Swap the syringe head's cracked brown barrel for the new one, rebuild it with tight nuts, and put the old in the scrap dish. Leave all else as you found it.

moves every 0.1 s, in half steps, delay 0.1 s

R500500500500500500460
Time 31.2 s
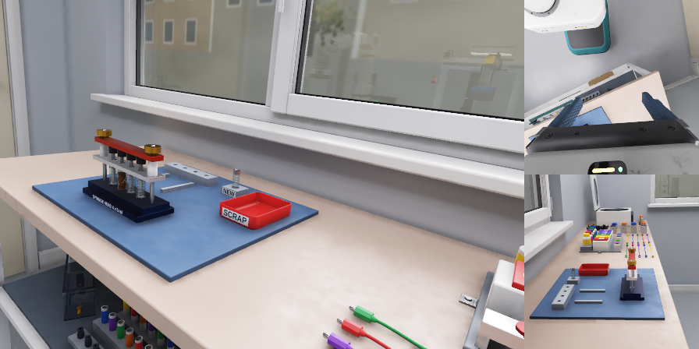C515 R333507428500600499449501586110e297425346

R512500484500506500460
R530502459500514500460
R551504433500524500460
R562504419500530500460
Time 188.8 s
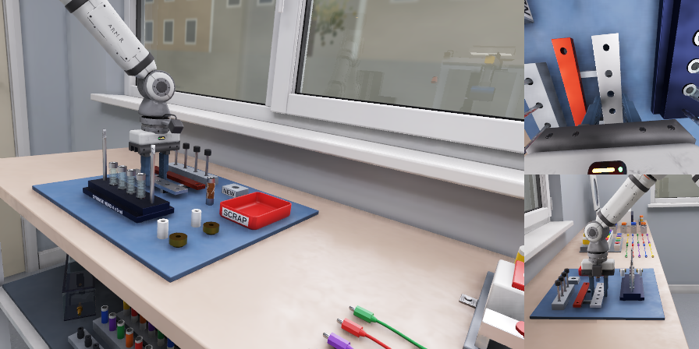C515 R440566453500600500438500421035e383446413

R496438471
R493412448
R489408433
R491406425
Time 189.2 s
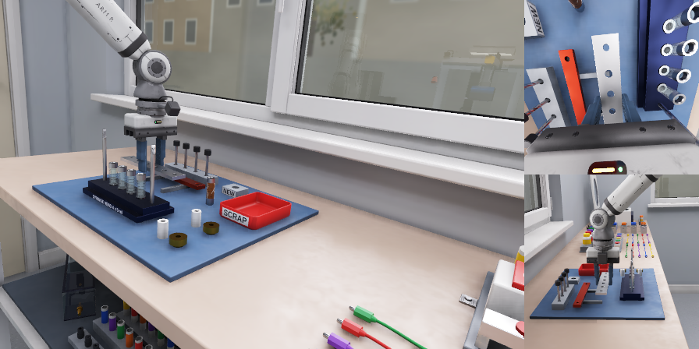C515 R440554446500600500438500421035e378441407

R490406422
R490406422
R490412422
R489442424
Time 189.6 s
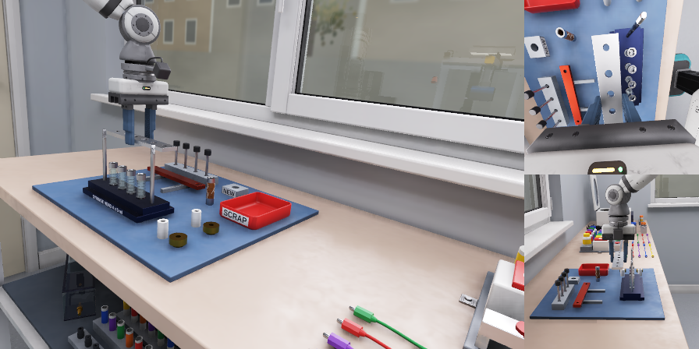C515 R438535431500600500438500421035e366432395

R491476430
R494498455
R498500481
hold
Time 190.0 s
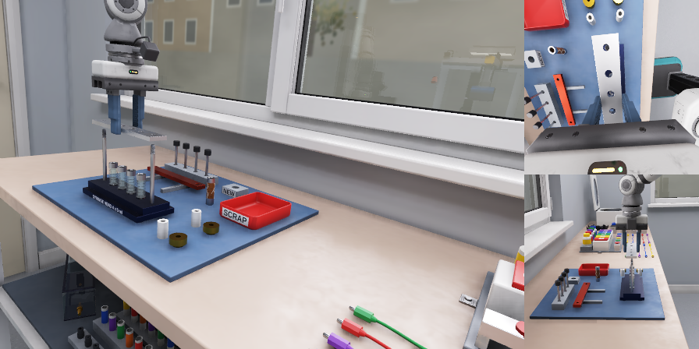C515 R436530420500600500438500421035e359429388

hold
hold
R500504500
R502508501
R503514499
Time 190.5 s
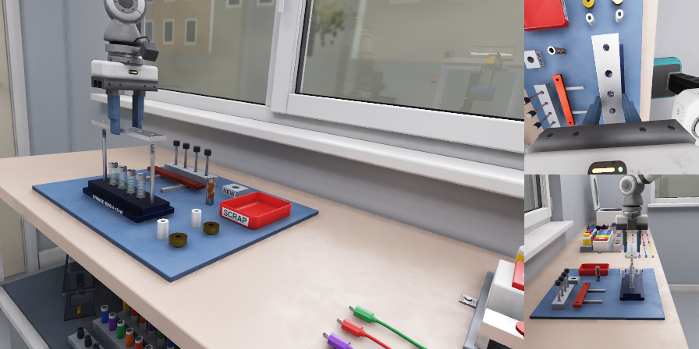C515 R436530420500600500438500421035e359429388

R500516500
hold
hold
R500498500
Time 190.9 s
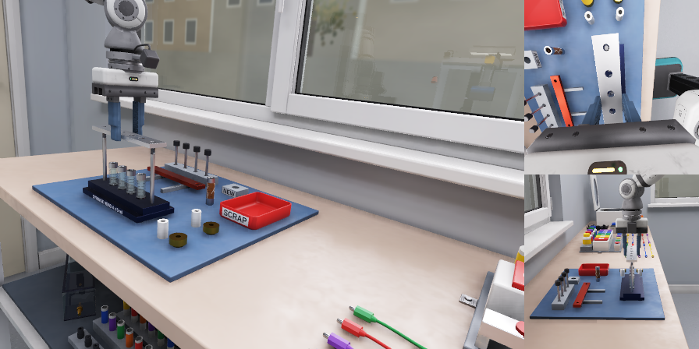C515 R436533420500600500438500421035e361429389

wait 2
R500516500
R500532500
R500528500
R500510500
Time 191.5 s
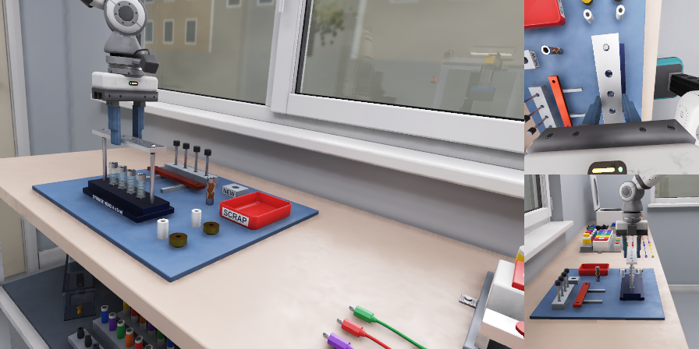C515 R436536420500600500438500421035e362430389

hold
hold
hold
R500518500
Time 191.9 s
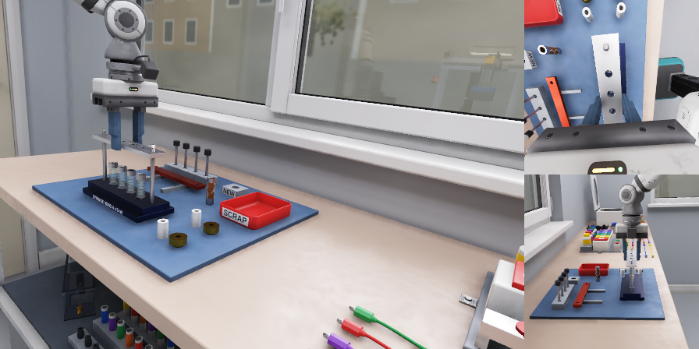C515 R436538420500600500438500421035e363430390

R500538500
R500552500
R500548500
R500534500
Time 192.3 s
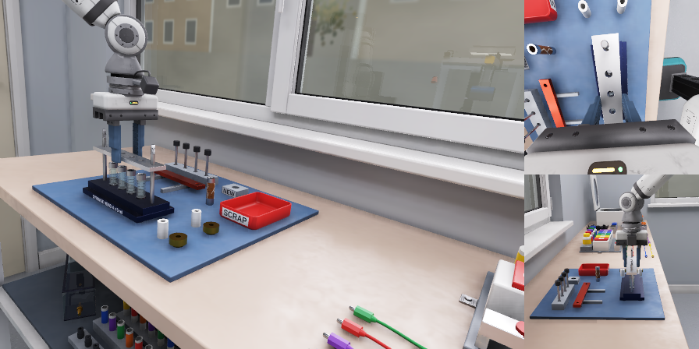C515 R436545420500600500438500421035e366431391

R500518500
hold
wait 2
R500500500500500500517
hold
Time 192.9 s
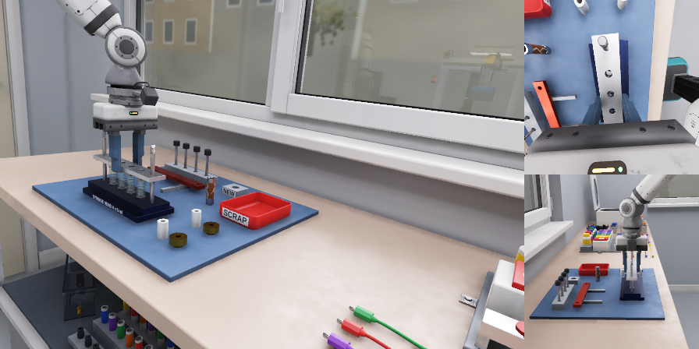C515 R436549420500600500438500421035e368433392

hold
hold
hold
hold
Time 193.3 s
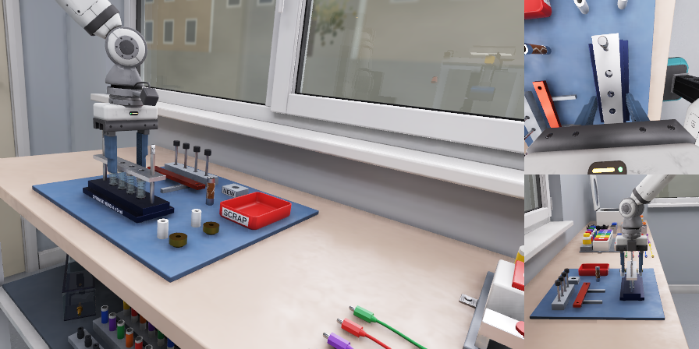C515 R436549420500600500438500421052e369433392

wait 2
R500484500
R500470504500500500482
R503462532
R505470564
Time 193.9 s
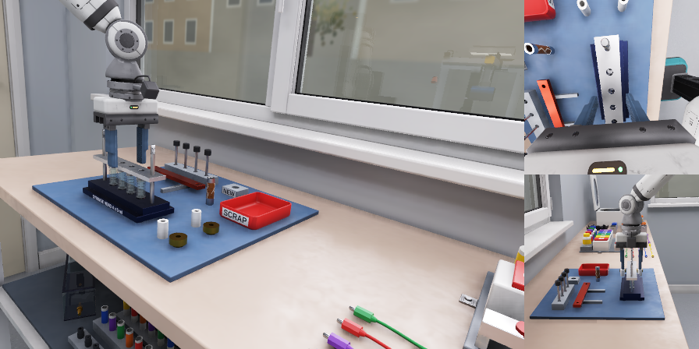C515 R436545420500600500438500421047e367432392

R511482594
R513492603
R513498608
R513500610
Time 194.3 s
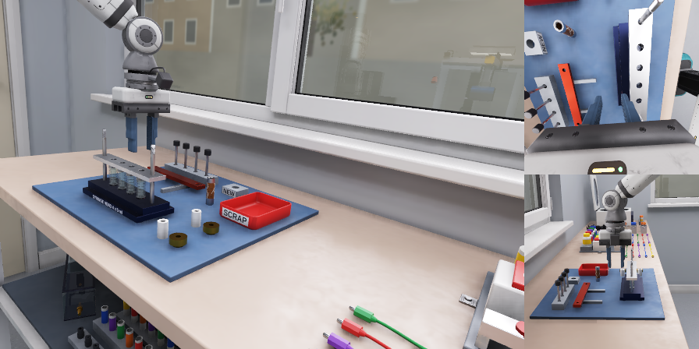C515 R439542439500600499438499421034e369434398

R512500612502500501500
R513498610
R513498610
R513500610
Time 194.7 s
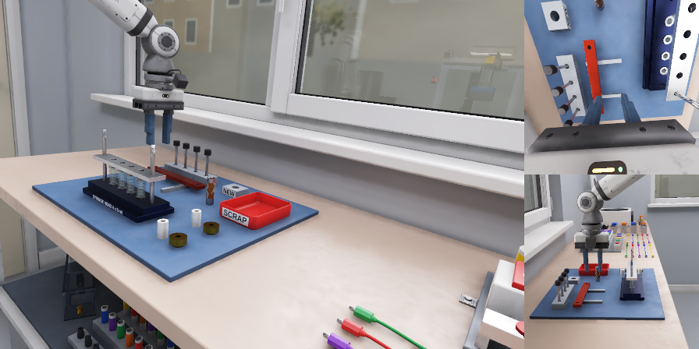C515 R441542461500600499438499421034e375440409

R513500610
R512500607
R511500594
R508502572
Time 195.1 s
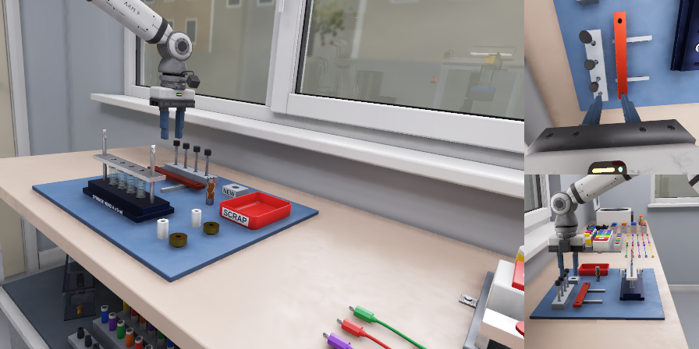C515 R443542482500600499438499421034e380448421

R505502540
R502500514
hold
R500498500
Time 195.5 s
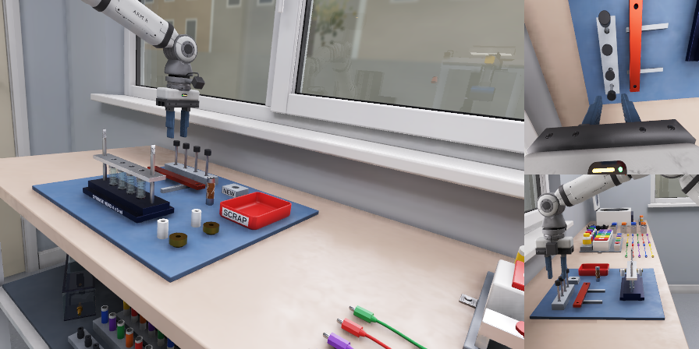C515 R444542490500600500438500421034e382454427

hold
R500512500
R498536499
R500544500
R500530500
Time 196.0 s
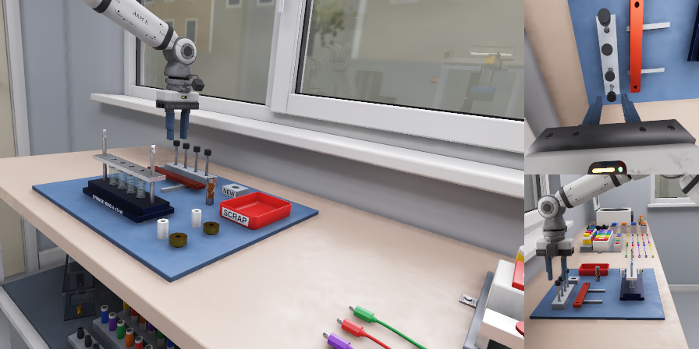C515 R444545490500600500438500421034e383454428

R501512498
hold
hold
R500498500500500500478
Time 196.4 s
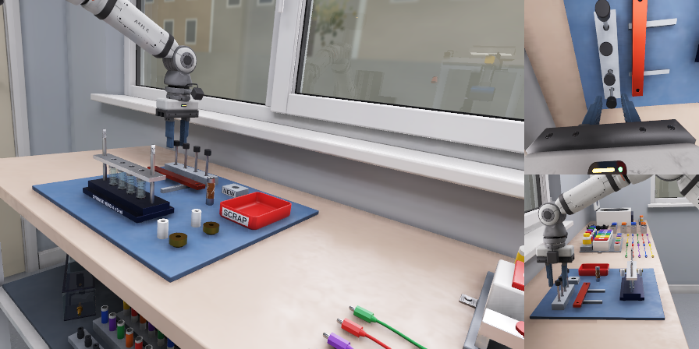C515 R444549490500600500438500421034e383456428

hold
hold
hold
hold
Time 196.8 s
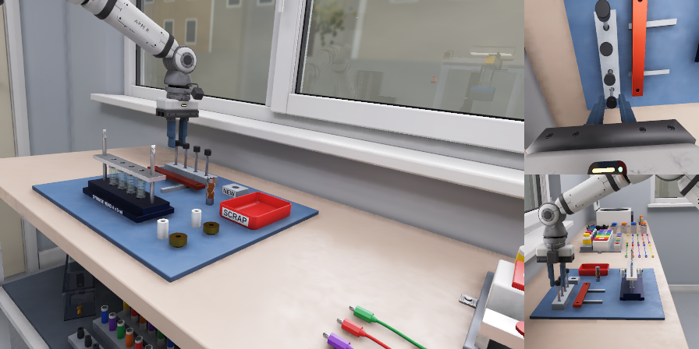C515 R444549490500600500438500421020e383456428

hold
hold
R500500500500500500494
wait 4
R498470499
R496440494
R489426466
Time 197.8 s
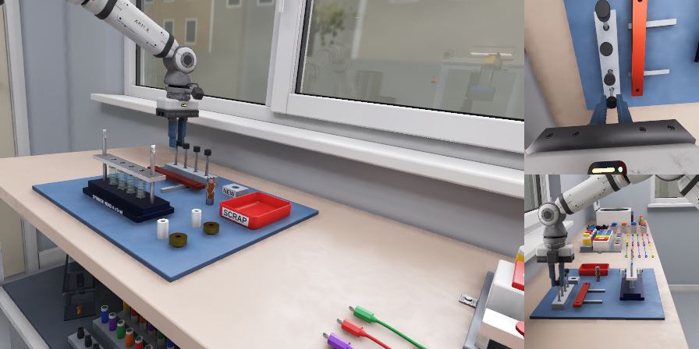C515 R444548490500600500438500421017e383455428

R481438432
R473454403
R468462390
R466468385
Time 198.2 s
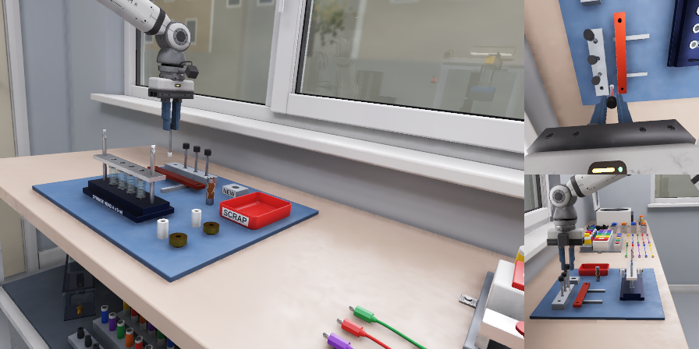C515 R441535478500600500438500421017e377445418

R466470385
R466470385
R466468385
R466468385
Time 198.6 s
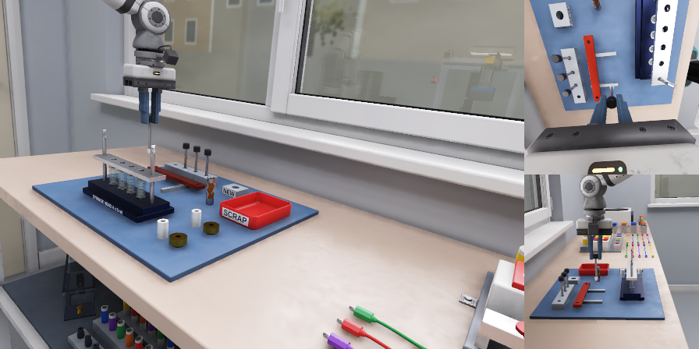C515 R434529456500600501438500421017e366434403

R467470387
R472474400
R478478419
R487486452
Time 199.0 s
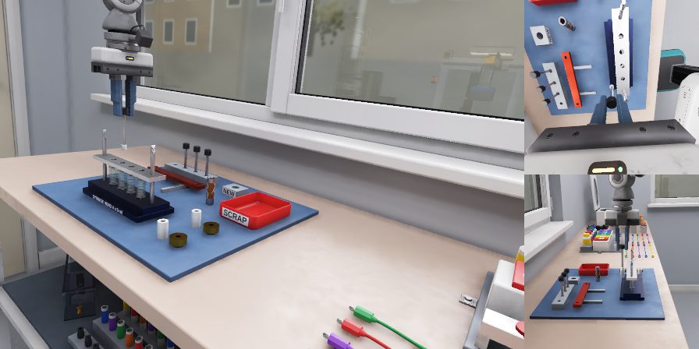C515 R428523434500600501438501421017e354428390

hold
hold
hold
hold
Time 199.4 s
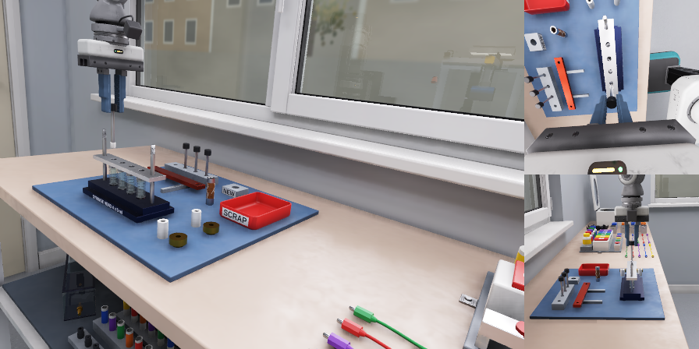C515 R426522428500600500438500421017e350427387

R500518500
R500534500
R500540500
R502532501
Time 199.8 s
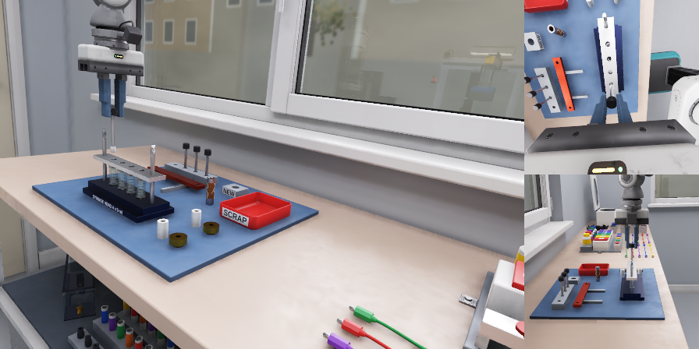C515 R426525428499600500438500421017e352427388

R500540500
R500554500
R500566500
R500566500
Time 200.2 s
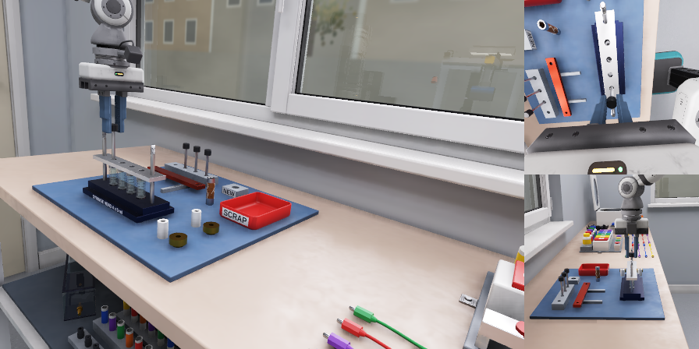C515 R426533428499600500438500421017e355428390

R500548500
R500524500
hold
hold
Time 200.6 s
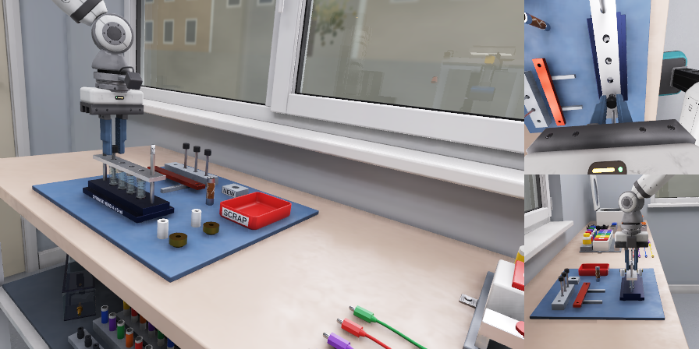C515 R426543428499600500438500421017e360430392

hold
R498500499500500500517
hold
hold
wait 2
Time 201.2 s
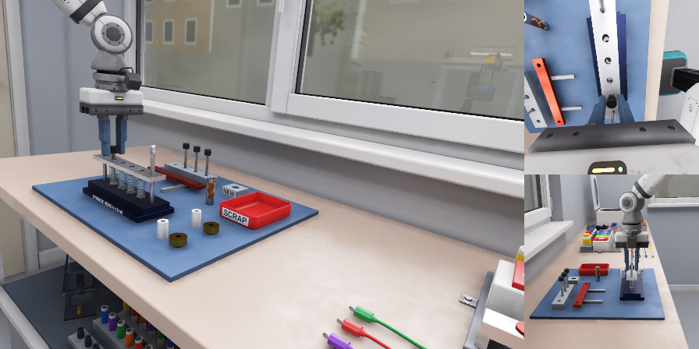C515 R426543428500600500438500421025e360430392

hold
hold
hold
hold
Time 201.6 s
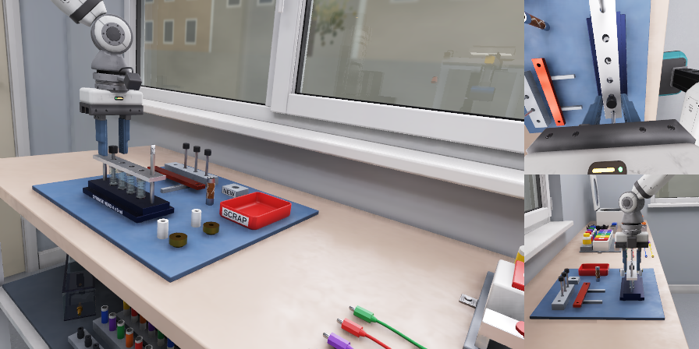C515 R426543428500600500438500421034e360430392

hold
hold
R500480500
R503462504
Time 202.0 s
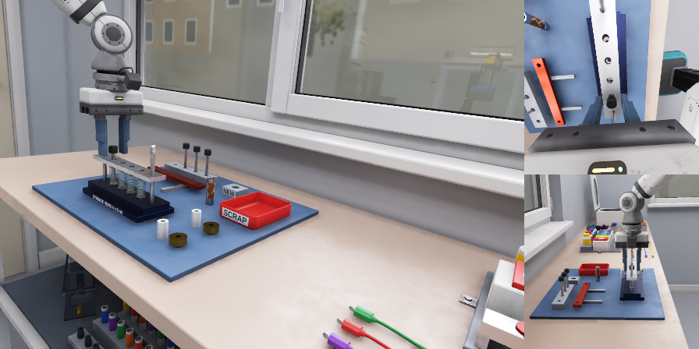C515 R426543428500600500438500421034e360430392

R514458531
R530472563
R544492589
R547504597
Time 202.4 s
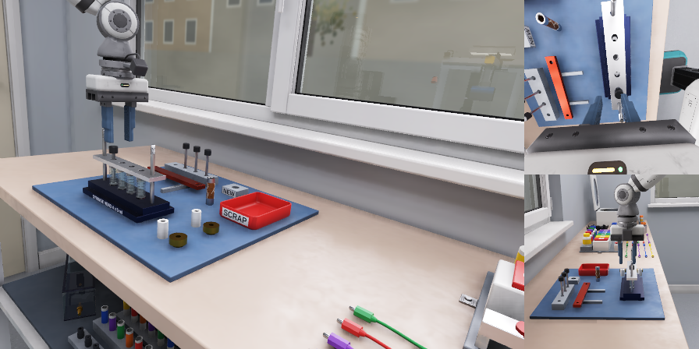C515 R429537433500600500438500421034e360430393

R547510602
R548512604
R549514603
R547514602
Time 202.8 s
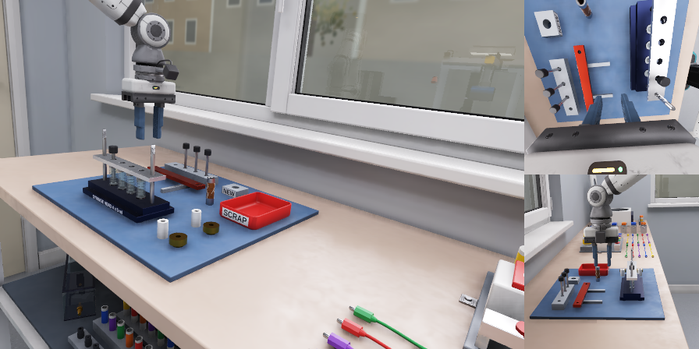C515 R439538453499600499438499421034e371437405

R549514603
R548512600
R541512588
R532510568
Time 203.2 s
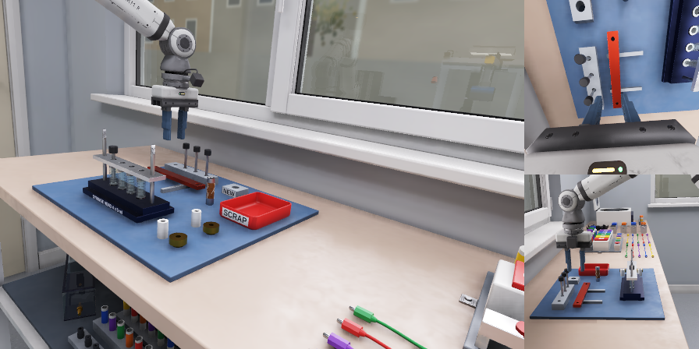C515 R448541474499600499438499421034e382448418

R519506540
hold
hold
hold
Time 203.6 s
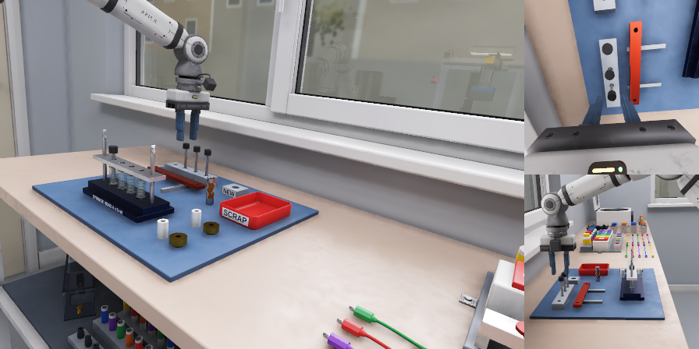C515 R453542483500600500438499421034e386455425

hold
R500524500
R500544500
R500542500
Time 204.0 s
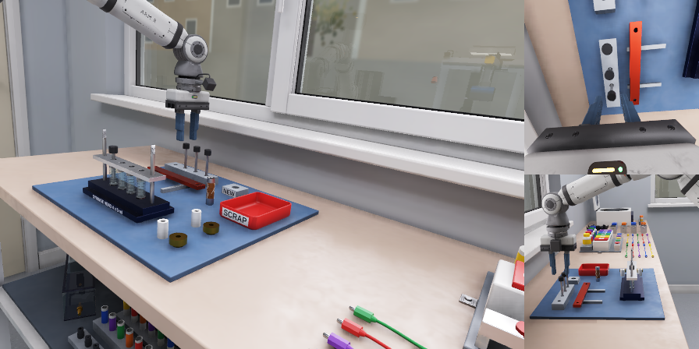C515 R453543483500600500438500421034e386455425

R500520500
hold
hold
R500500500
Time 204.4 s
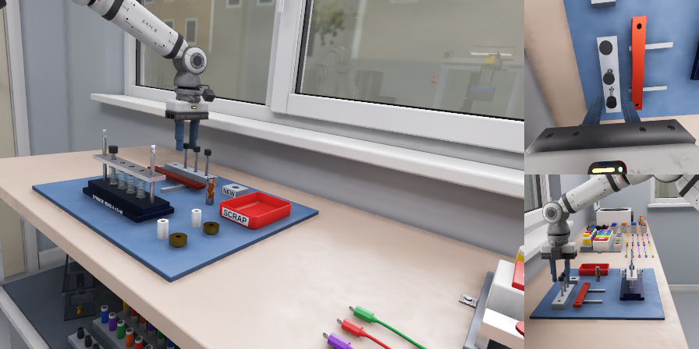C515 R452549483500600500438500421034e387457426

R500500500500500500478
hold
hold
hold
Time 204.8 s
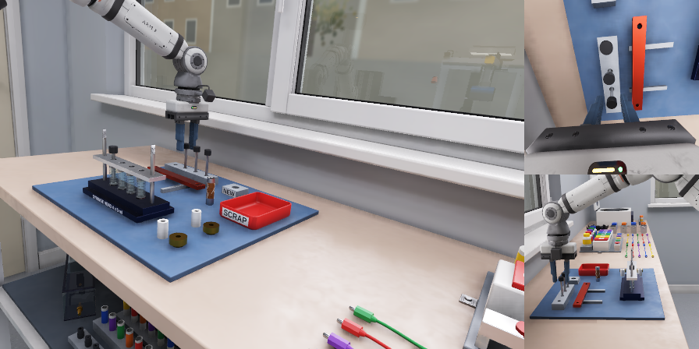C515 R453549483500600500438500421027e387457426

hold
hold
hold
R498498499500500500494
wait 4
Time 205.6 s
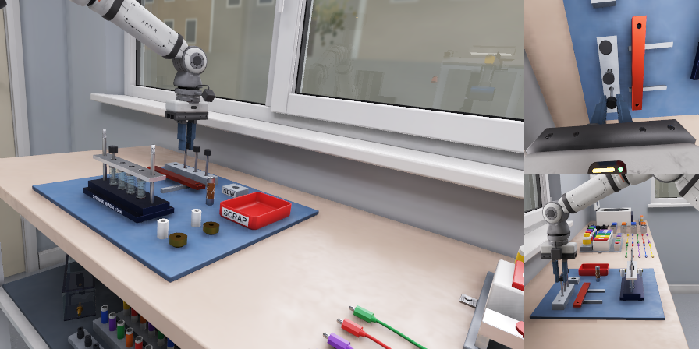C515 R452549483500600500438500421017e387457426

hold
R501470498
R499440493
R489428466
R478440434
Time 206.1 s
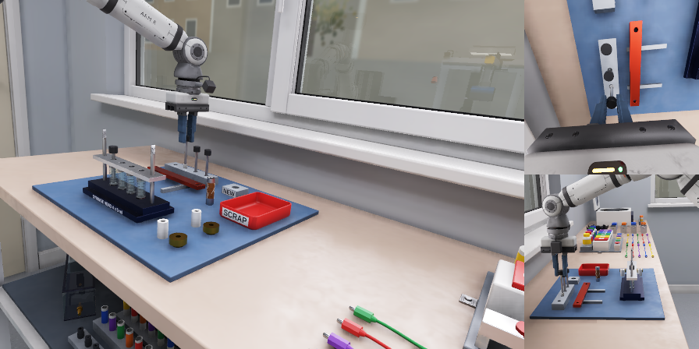C515 R452542482500600500438500421017e386455424

R469454406
R464462393
R462468387
R462468387
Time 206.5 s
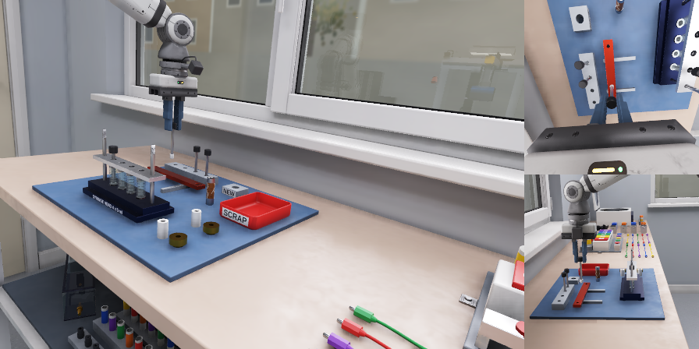C515 R446533464500600500438500421017e378443413

R463468385
R465468386
R465470386
R465470391
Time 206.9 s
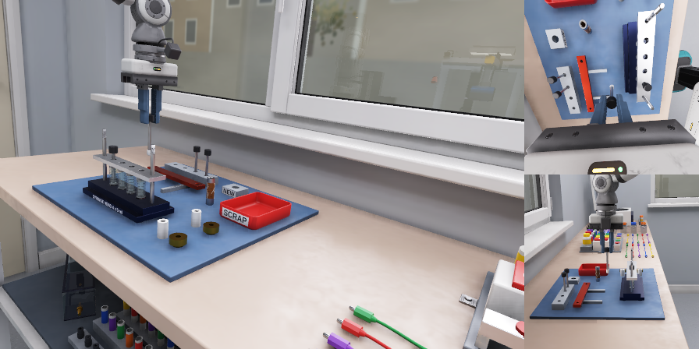C515 R439527441500600501438500421017e366433398

R468474403
R475478422
R486488454
R495494482
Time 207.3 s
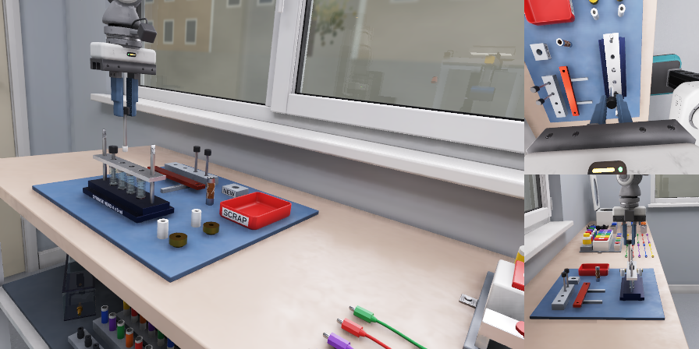C515 R433522423500600500438500421017e355428388

hold
hold
hold
R500518500
R500536500
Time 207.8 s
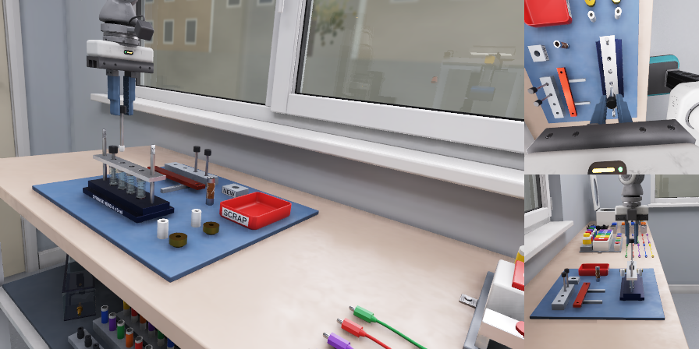C515 R433522422499600500438500421017e354427387

R500540500
R500532500
R500540500
R500554500
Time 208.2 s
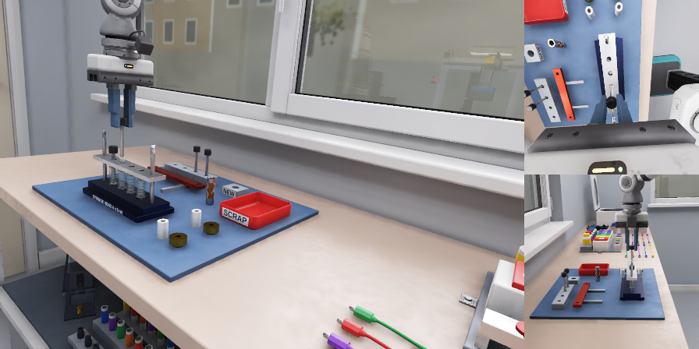C515 R433528422499600500438500421017e357428388

R500566500
R500566500
R500548500
R500524500
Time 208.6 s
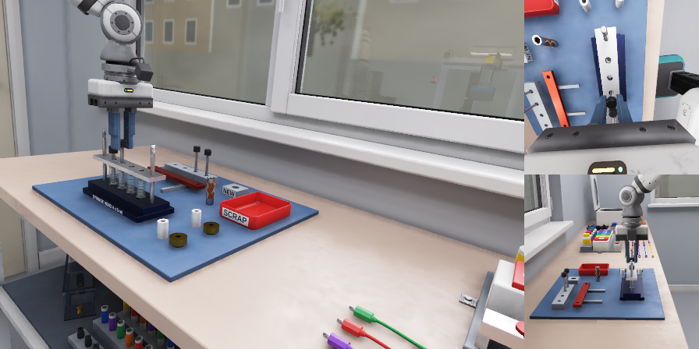C515 R433540422499600500438500421017e362430391

hold
R500500500
hold
hold
hold
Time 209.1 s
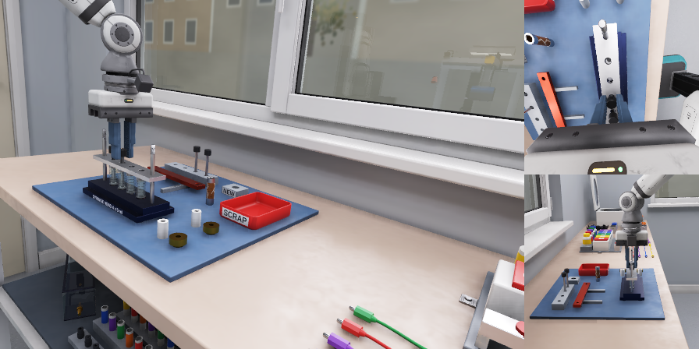C515 R433544422499600500438500421017e364431391

R500500500501500498517
hold
hold
hold
hold
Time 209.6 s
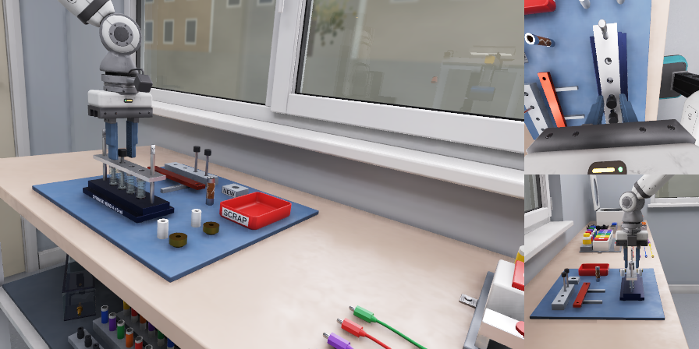C515 R433544422500600500438500421033e363431391

hold
hold
hold
hold
